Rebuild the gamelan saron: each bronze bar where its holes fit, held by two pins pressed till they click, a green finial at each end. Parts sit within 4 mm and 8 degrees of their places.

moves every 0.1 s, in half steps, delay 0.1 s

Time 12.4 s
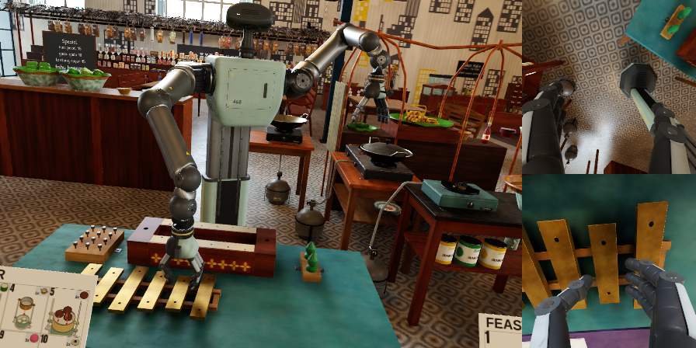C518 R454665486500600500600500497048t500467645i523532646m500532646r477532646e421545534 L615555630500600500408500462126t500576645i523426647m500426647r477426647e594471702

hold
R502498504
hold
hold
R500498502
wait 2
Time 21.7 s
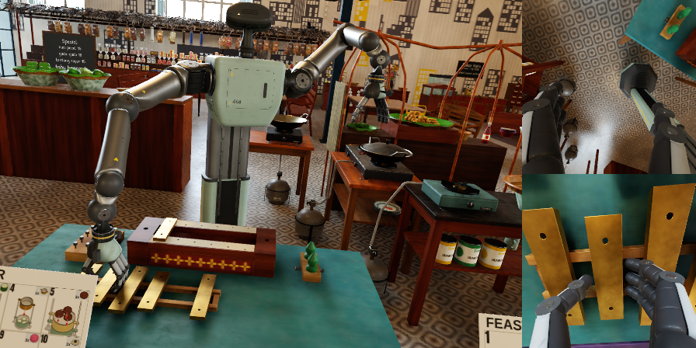C518 R398673487500600500600500497049t500466645i523532647m500532647r477532646e393551544 L615555629500600500408500462126t500576645i523426647m500426647r477426647e594471701

Rt500502500i500498500m500498500r500498500
Rt500506500i500495500m500495500r500495500
Rt500509500i500491500m500492500r500492500
Rt500511500i500489500m500489500r500489500
Rt500501499i500496500m500496500r500496500
Rt500512496i500496499m500496499r500496499
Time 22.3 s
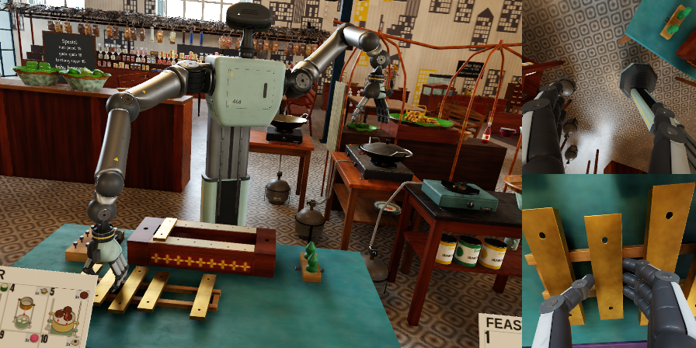C518 R398673487501600500600499497038t500470646i523527647m500526647r477526647e394551544 L615555629500600500408500462126t500576645i523426647m500426647r477426647e594471701

Rt500525490i500491496m500491496r500491496
Rt500533485i500486495m500486495r500486495
Rt500531486i500485495m500485495
Rt500531486i500483495m500483495r500483495
Rt500531487
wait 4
R502494502
hold
hold
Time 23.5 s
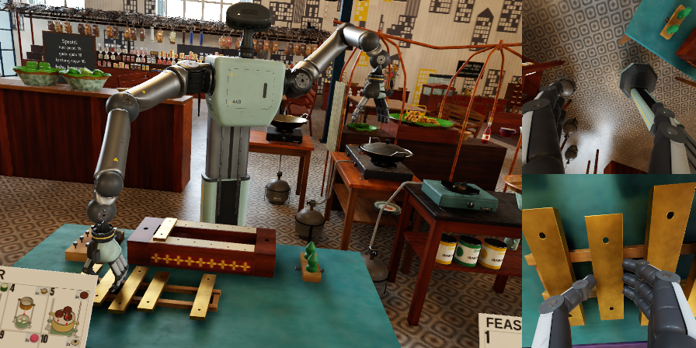C518 R398673487501600500600499497036t500473644i523527646m500526646r477526646e394551544 L615555629500600500408500462126t500576645i523426647m500426647r477426647e594471701

R502472502
R506446506
R515424521e458438511
R529412541e445432522
R544416560
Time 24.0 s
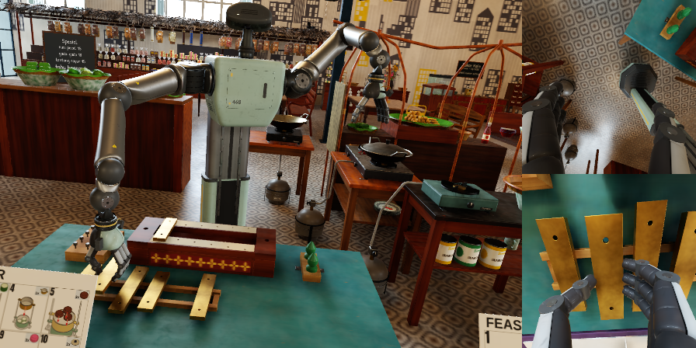C518 R401662489500600500600500497036t500473644i523527646m500526646r477526646e388543545 L615555629500600500408500462126t500576645i523426647m500426647r477426647e594471702

R553432572
R559446578
R561454578
R563464578
R563468580
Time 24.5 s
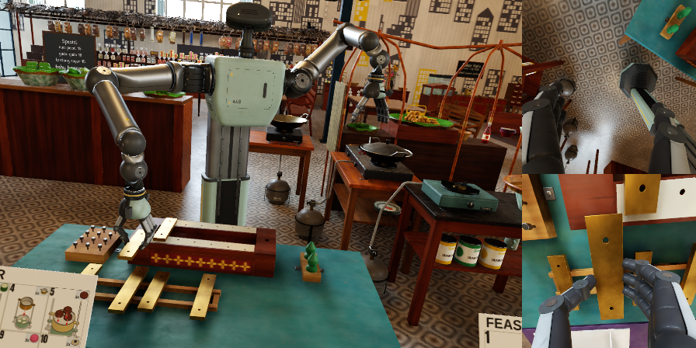C518 R415647509500600500600500498036t500473644i523527646m500526646r477526646e374534554 L615555629500600500408500462126t500576645i523426647m500426647r477426647e594471701

R565472584
R565476584e506494494
R565484586e514494487
R567490584
R567500584
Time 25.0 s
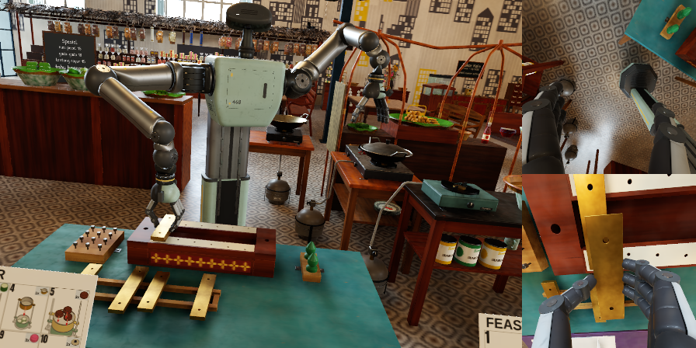C518 R433642532500600500600500498036t500473644i523527646m500526646r477526646e373533554 L615555629500600500408500462126t500576645i523426647m500426647r477426647e594471701

R561510578
R546524562
R527532539500502500500
R511530520
R502520506
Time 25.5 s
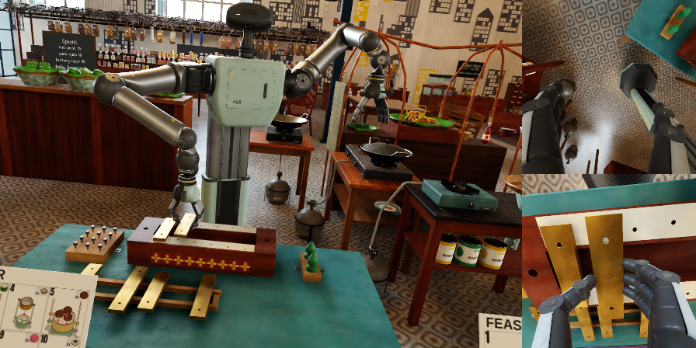C518 R445649548500600500600500497036t500473644i523527646m500526646r477526646e382538548 L615555629500600500408500462126t500576645i523426647m500426647r477426647e594471701

R500508502
hold
R498494502
Rt500530488m500482495
hold
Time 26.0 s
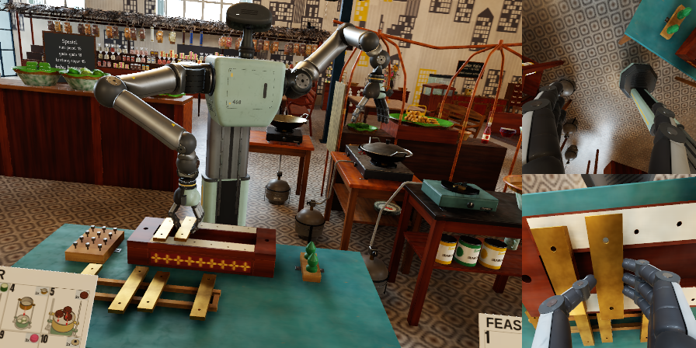C518 R445652548500600500600500497036t500473644i523527646m500526646r477526646e383540547 L615555629500600500408500462126t500576645i523426647m500426647r477426647e594471701

R498500502500498498500
R496504500
R494506500500498500500
R498510502t500523492i500487497m500487496r500487496
Rt500508498i500496499m500495499r500495499
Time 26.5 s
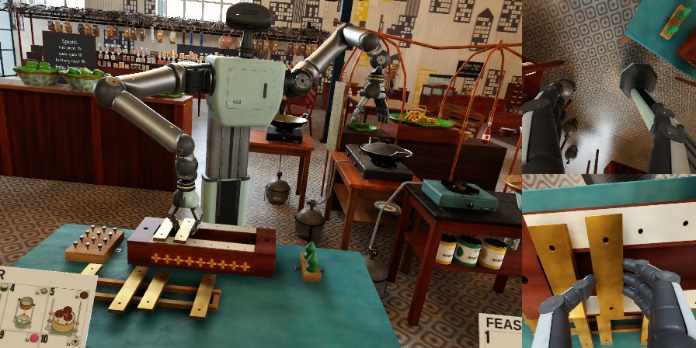C518 R445654548501600500600499498036t500473644i523527646m500526646r477526646e383540548 L615555629500600500408500462126t500576645i523426647m500426647r477426647e594471701

R500500502t500499500i500501500m500501500r500501500
hold
Ri500501500m500501500r500501500
Rt500500499i500501500m500501500r500501500
Rt500498500i500503500m500503500r500503500
Rt500497500i500504500m500504500r500504500
Rt500497500i500503500
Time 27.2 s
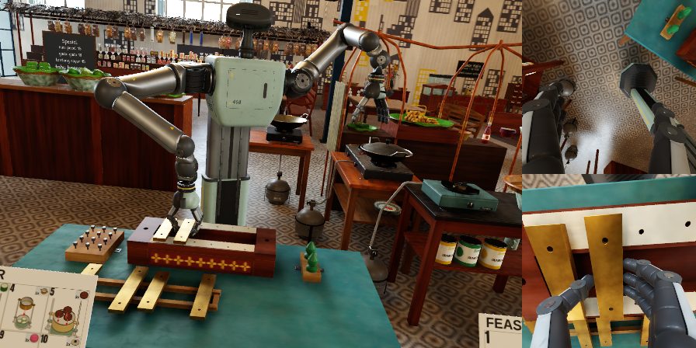C518 R445654548501600500600499498041t500469644i523529646m500528646r477528646e383541548 L615555629500600500408500462126t500576645i523426647m500426647r477426647e594471701

Rt500498500
Ri500501500
Rm500501500
Rt500499500r500501500
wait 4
R498500502
hold
hold
hold
R500482502500492500500t500496500i500504500m500504500r500504500e502484496
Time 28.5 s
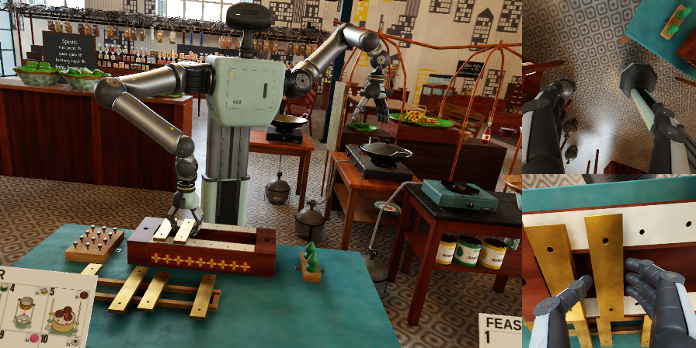C518 R445655548501600500600499498048t500466644i523532646m500532646r477532646e383541548 L615555629500600500408500462126t500576645i523426647m500426647r477426647e594471701

R504468502500480500500t500492500i500508500m500508500r500507500
R514476500500454500500r500507500
R522492501500430500500
R526498499498420502500
R526498501498416502500
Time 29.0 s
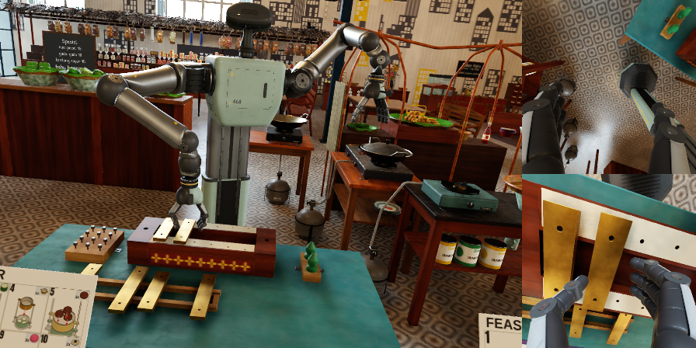C518 R448650548501600500592499538062t500460644i523539646m500539646r477539646e385538546 L615555630500600500408500462126t500576645i523426647m500426647r477426647e594471701

R526498501500416500500e533488479
R526498501500416500500
R522498501498422500500
R518502501498432502500
R510514500500458502500
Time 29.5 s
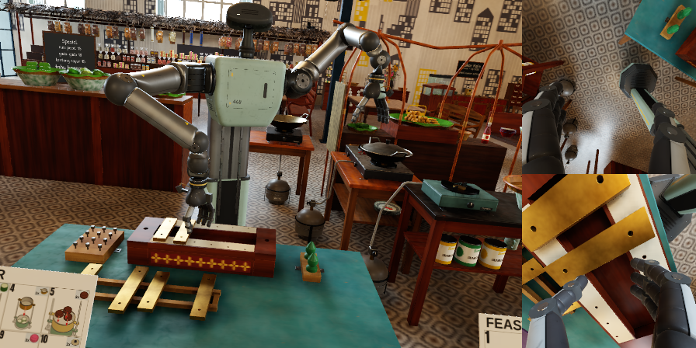C518 R455650547501600500540500592063t500459644i523539646m500540646r477539646e393536541 L615555629500600500408500462126t500576645i523426647m500426647r477426647e594471701

R502526502500484500500
R492518504
R488504502
R484500501500500500500t500499501
R482500501
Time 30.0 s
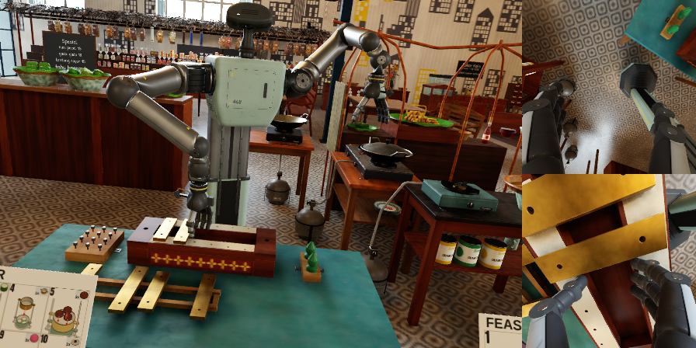C518 R455654547500600500527500596063t500459644i523540646m500540646r477539646e395538540 L615555629500600500408500462126t500576645i523426647m500426647r477426647e594471701

R482500503
R482500503
R486500501i500500501
hold
Ri500500501
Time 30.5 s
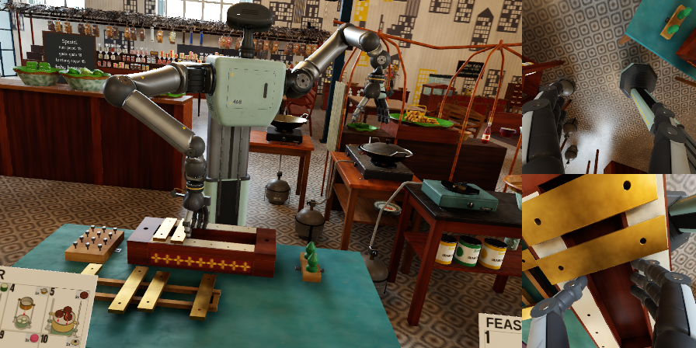C518 R452654547500600500527500596063t500459645i523540646m500540646r477539646e392538542 L615555630500600500408500462126t500576645i523426647m500426647r477426647e594471701

Rt500499500
hold
R496498502t500501500i500498500m500498501r500498501
R502482498500502500500t500505500i500495500m500495501r500495501
R504464486500510500500m500495500
R494462456500528500500t500505500i500495500m500495500r500495500e492474502
R479474425500548500500t500501500i500499500m500499500r500499500e482480507
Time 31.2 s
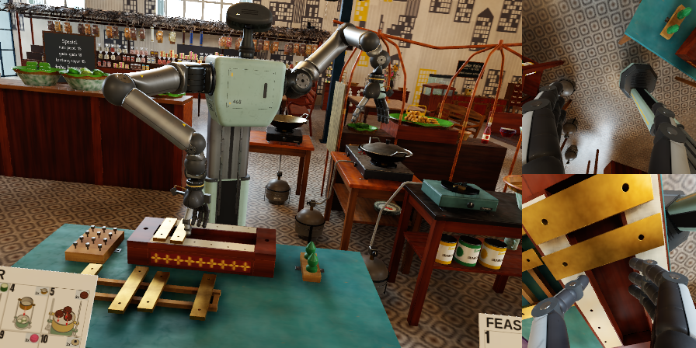C518 R452650546500600500530500595057t500461645i523537647m500536647r477536647e391536542 L615555629500600500408500462126t500576645i523426647m500426647r477426647e594471701

R471488409500558498500t500513498i500493499m500493499r500493499e486488508
R467496403500560498500t500502500i500498500m500498500r500498500
R467502403500560500500t500506499i500496499m500496499r500496499
R467508403500562500500t500497500i500501500m500501500r500501500
R469512405498560500500
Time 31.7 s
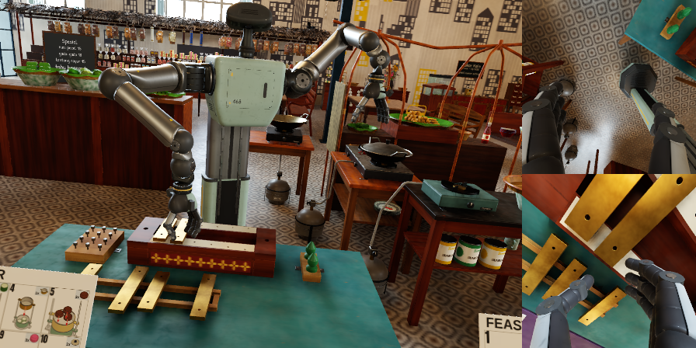C518 R445647521500600501574499567046t500468645i523532647m500532646r477531647e389533543 L615555629500600500408500462126t500576645i523426647m500426647r477426647e594471701

R469518407498558500500i500501500
R469526407500558500500
R469538413500556500500r500501500
R475550425498548500500
R478562437498540500500
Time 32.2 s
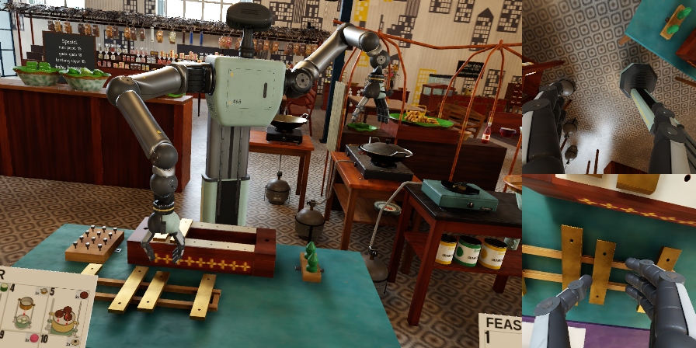C518 R438654495500600501598499518049t500466644i523532646m500532646r477532646e397540540 L615555629500600500408500462126t500576645i523426647m500426647r477426647e594471702

R487558462498524500500
R495544486498510500500
R498522498e518512497
R498506504
hold
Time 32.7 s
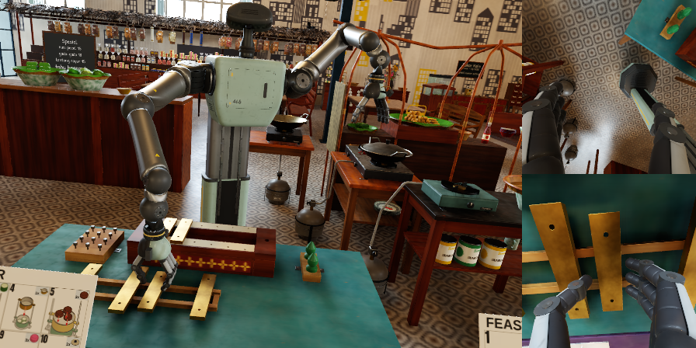C518 R435668486500600501600500497049t500466644i523532646m500532646r477532646e407549538 L615555629500600500408500462126t500576645i523426647m500426647r477426647e594471702

hold
R500512502
R500526502
R502526502500498500500
R502520502
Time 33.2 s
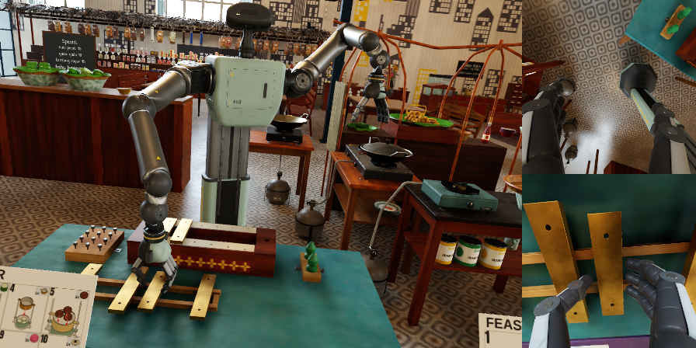C518 R435671486500600500600500497049t500466644i523532646m500532646r477532646e409551538 L615555629500600500408500462126t500576645i523426647m500426647r477426647e594471702

R498512502
hold
R498502502t500503500i500497500m500497500r500497500
Rt500506500i500493500m500493500r500493500
Rt500510500i500490500m500490500r500490500
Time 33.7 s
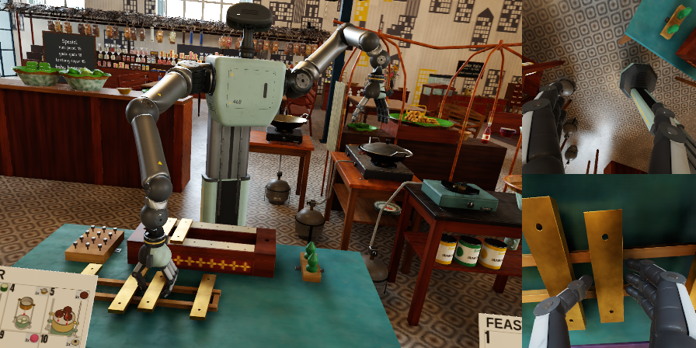C518 R435673486501600500600499498048t500466645i523532646m500532646r477532646e411553538 L615555630500600500408500462126t500576645i523426647m500426647r477426647e594471702

Rt500511500i500489500m500489500r500488500
Rt500499500i500489500m500496500r500495500
Ri500488500m500501500r500501500
Rt500513497i500500499m500493498r500493498
Rt500527491i500495498m500487496r500487496
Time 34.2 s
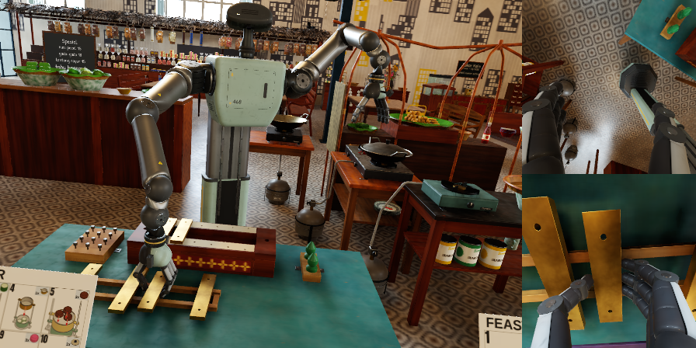C518 R436673486501600500600499498040t500468645i523525647m500525647r477525647e411553538 L615555630500600500408500462126t500576645i523426647m500426647r477426647e594471701

Rt500536485i500490496m500482494r500482494
Rt500533486i500487496
Rm500481494r500481494
hold
hold
R498478502
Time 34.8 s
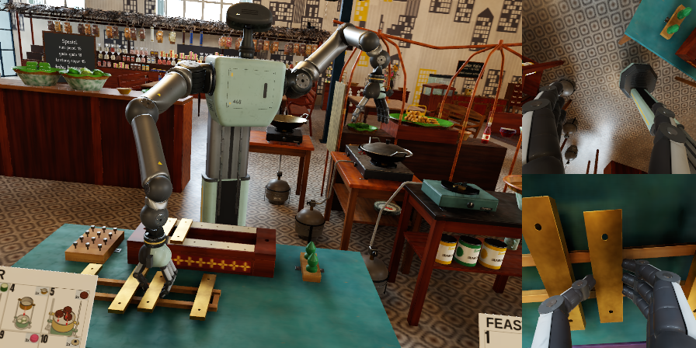C518 R435674486501600500600499498036t500472644i523526646m500525647r477525647e410553538 L615555629500600500408500462126t500576645i523426647m500426647r477426647e594471701

R498452506
R505420516
R513402536
R524408559
R531424579e454458512
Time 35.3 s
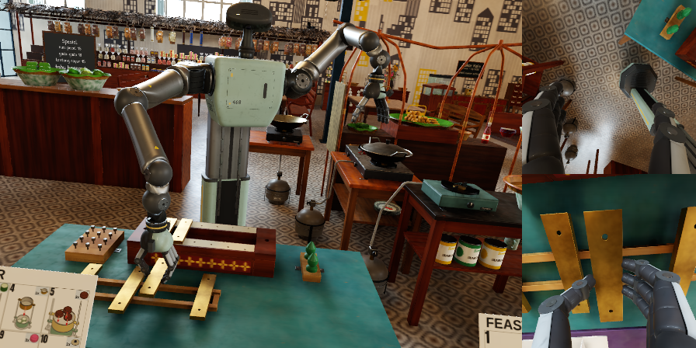C518 R436660489500600500600500498036t500472645i523526646m500525647r477525647e400544539 L615555629500600500408500462126t500576645i523426647m500426647r477426647e594471702

R537444589e464470513
R539456593e476482509
R539470597e484490507
R540478600e490496506
R538486599e498504502
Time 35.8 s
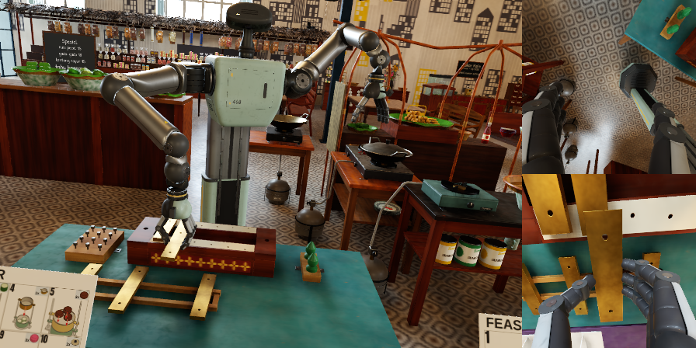C518 R446647513500600500600500498036t500472644i523526646m500525647r477525647e390536543 L615555629500600500408500462126t500576645i523426647m500426647r477426647e594471702

R540490602e510508496
R540498601e516512493
R537504595e524518491
R529514577502502500500e526518489
R520520553e526518491
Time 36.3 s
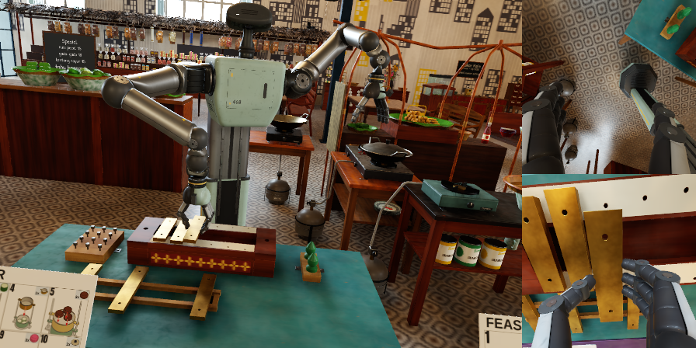C518 R456646540500600500600500498036t500472645i523526646m500525647r477525647e392539542 L615555629500600500408500462126t500576645i523426647m500426647r477426647e594471701

R509522528e518516495
R504518510
R498508502
hold
hold
